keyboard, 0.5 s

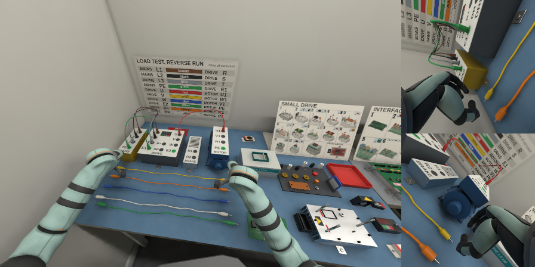R 137 530 326, 5 99 12, 9 -13 99, 10, tips 15 23 90, 14 56 92, 6 36 62. L -394 528 382, -48 88 6, -6 3 -100, 10, tips 15 -24 90, 15 -55 91, 5 -36 62. Base. Head -7 36. Camera 602, 1 66 75, 100 -1 0

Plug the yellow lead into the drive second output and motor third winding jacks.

R> a3 f32 w7 k6 e1 l3 x1 L> a14 f32 w17 k1 e3 j2
